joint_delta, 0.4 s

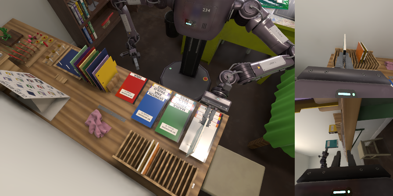R joints 7 81 -92 99 72 35 -22, 341 -312 7, 78 63 0, 0 1 -100, 20. L joints 64 60 -63 113 -16 -45 -92, 673 193 286, 97 -11 -21, -12 -99 0, 6. Torso joints 623. Base. Camera 929 99 950, -37 -23 -90, -40 92 -8

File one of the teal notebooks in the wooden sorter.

L536376478319536551430494 B500500500
